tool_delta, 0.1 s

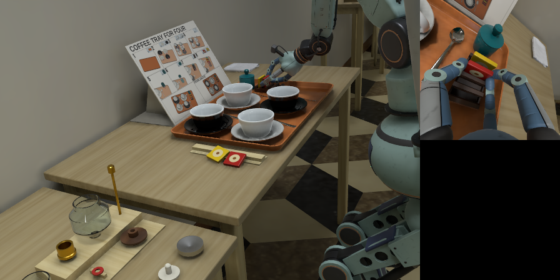R 175 497 1606, -66 58 48, 55 -7 83, 33, tips 0 -53 149, 8 6 147, -9 5 146. Base. Camera 1305, -4 41 91, 99 11 0

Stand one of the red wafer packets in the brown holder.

R500500500500500500486t500500499i501498499m499499500 B500500500
